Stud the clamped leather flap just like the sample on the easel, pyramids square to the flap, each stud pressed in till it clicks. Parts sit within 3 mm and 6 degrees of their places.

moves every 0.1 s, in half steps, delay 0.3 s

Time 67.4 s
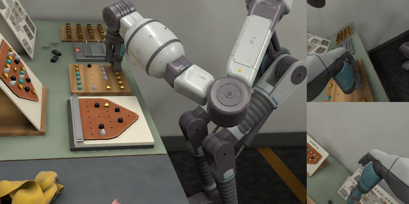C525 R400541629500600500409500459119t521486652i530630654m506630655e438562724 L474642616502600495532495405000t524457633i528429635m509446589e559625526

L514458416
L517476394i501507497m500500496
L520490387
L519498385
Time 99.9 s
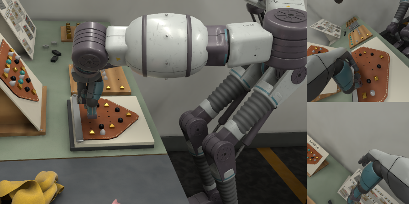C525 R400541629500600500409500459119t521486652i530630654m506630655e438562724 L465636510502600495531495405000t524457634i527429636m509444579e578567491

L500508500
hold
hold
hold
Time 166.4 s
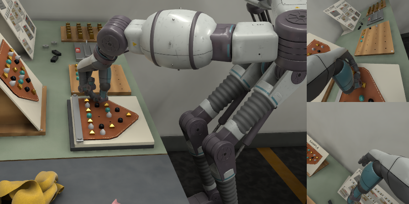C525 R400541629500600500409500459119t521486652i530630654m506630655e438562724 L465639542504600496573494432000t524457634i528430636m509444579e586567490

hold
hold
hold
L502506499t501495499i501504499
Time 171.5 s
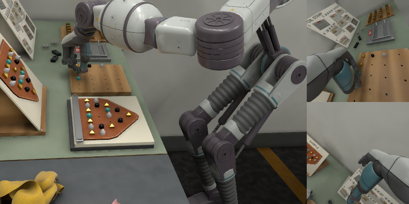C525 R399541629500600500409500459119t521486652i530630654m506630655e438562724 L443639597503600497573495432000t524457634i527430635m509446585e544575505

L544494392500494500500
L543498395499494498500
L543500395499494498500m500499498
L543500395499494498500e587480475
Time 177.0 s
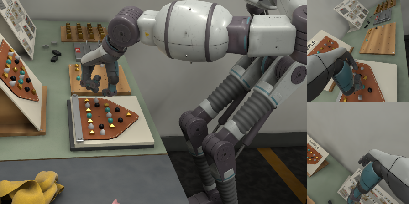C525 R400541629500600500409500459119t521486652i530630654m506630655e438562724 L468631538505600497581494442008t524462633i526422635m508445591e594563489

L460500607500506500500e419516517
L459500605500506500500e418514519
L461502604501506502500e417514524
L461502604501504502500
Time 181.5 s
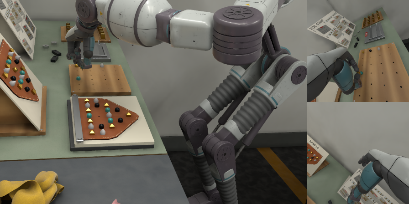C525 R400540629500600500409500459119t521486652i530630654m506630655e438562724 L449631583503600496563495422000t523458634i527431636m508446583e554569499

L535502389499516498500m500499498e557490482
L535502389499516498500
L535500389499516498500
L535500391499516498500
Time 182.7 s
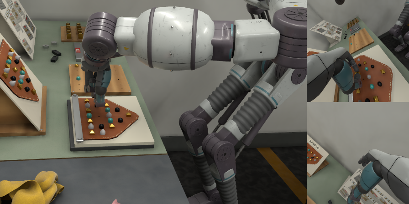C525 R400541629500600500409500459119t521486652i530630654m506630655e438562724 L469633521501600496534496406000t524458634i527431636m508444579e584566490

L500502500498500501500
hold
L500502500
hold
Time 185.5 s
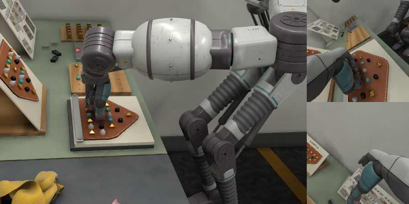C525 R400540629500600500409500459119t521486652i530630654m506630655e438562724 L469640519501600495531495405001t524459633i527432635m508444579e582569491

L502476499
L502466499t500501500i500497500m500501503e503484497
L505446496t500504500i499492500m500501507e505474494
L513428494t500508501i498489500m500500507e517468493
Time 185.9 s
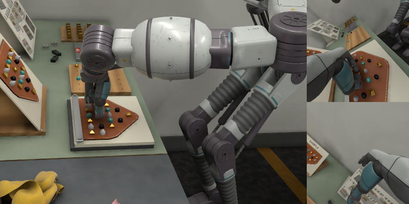C525 R399541629500600500409500459119t521486652i530630654m506630655e438562724 L469639519502600495531495405002t524460633i527431635m508444579e582569491

L526416490t500510501i498488500m500500508e527466492
L543408483t500511501i498488500m500500507
L554410477t500511502i499489500m500501506
L559416473t497511508i498489504
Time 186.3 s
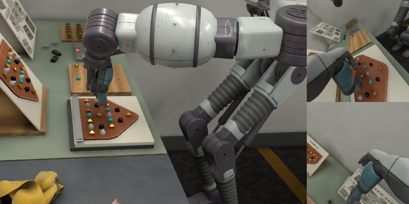C525 R399541629500600500409500459119t521486652i530630654m506630655e438562724 L471627519501600495531495405011t524465634i526422635m508445586e584564490

L556430477i498491506
L550444478
L539462484t500501501
L525476486t501499498
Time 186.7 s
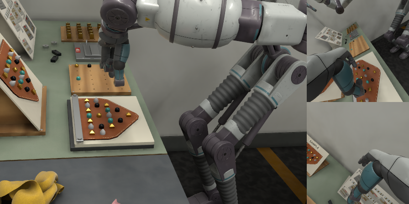C525 R400540629500600500409500459119t521486652i530630654m506630655e438562724 L482610514501600495531495405031t523478639i524408637m508446592e594558488

L514488491
Lt501499498
hold
hold
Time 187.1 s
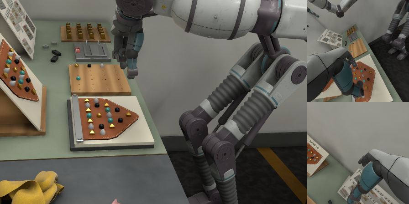C525 R400540629500600500409500459119t521486652i530630654m506630655e438562724 L489603511501600495531495405035t522480641i523404641m508446592e602555488

hold
hold
hold
hold
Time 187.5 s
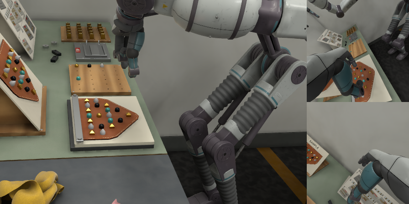C525 R400541629500600500409500459119t521486652i530630654m506630655e438562724 L489602511502600495531495405035t523480639i523404641m508446592e603555488

hold
hold
hold
hold
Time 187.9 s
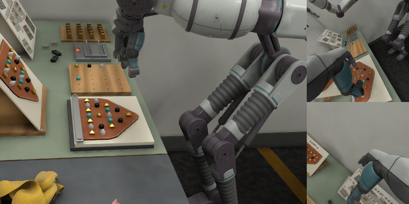C525 R400541629500600500409500459119t521486652i530630654m506630655e438562724 L489602511502600495531495405035t523480639i523404641m508446592e602555488

hold
hold
hold
hold
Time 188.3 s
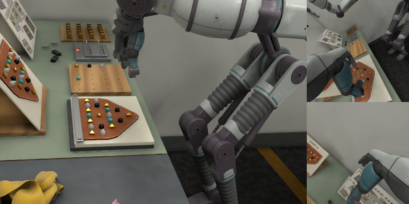C525 R400541629500600500409500459119t521486652i530630654m506630655e438562724 L489602511502600495531495405035t523480639i523404641m508446592e602555488

done
